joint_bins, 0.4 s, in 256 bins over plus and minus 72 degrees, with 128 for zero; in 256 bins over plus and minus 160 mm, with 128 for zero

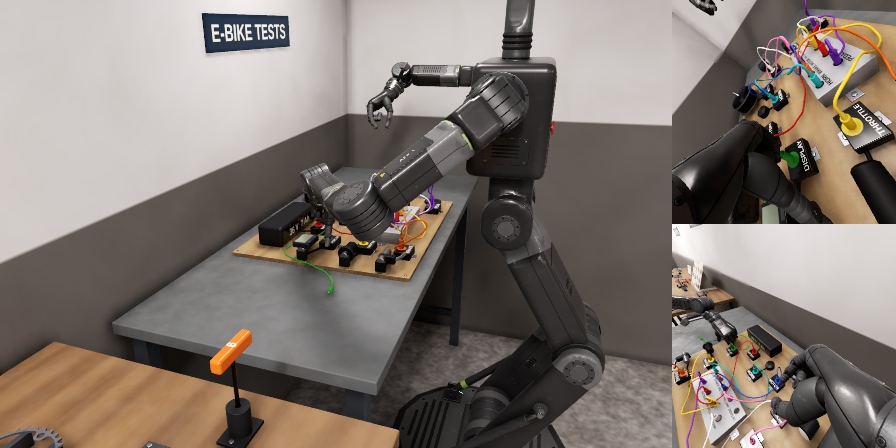R joints 86 78 -86 78 136 -73 -25, 429 -400 1113, -29 50 -82, 86 50 0, 12, tips 15 28 124, 15 66 125, 6 43 74, -10 40 66, -21 39 59. L joints 48 31 -66 91 72 -51 -39, 460 37 878, 15 -3 -99, -14 99 -5, 58, tips 39 31 113, 21 -42 63, 6 -41 64, -10 -37 59, -21 -38 54. Torso joints 388. Base. Camera -79 1299 1421, 35 -87 -35, -93 -37 -2

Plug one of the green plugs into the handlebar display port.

128 128 128 128 128 128 128 33 128 128 128 128 128 128 128 128 128 128 128 128 128 128 128 127 128 128 127 128 129 127 153 128 128 128 128 128 128 128 128 128 128 128 128 128 128 128 128 128 128 128
